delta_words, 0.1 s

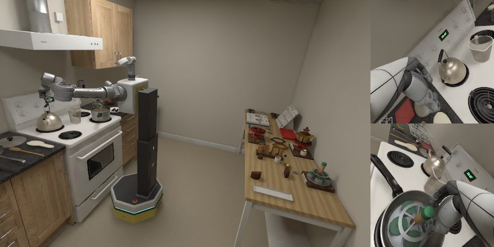R -866 686 2052, 0 100 0, -81 0 -58, 44, tips 14 20 134, 25 81 135, 7 81 135, -11 43 72. L -1074 531 1550, 0 100 0, 84 0 -55, 17, tips 16 -28 122, 18 -74 124, 7 -47 80, -11 -44 71. Base. Camera 1772, 3 37 93, 100 -9 0

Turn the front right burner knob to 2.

R left 21 up 16 away 11 tipaway 2 ccw 1 tipleft 2t499500500i500501500m500500500r500500500 L right 0t500499501i500500500m500500500r500500500 B500500500
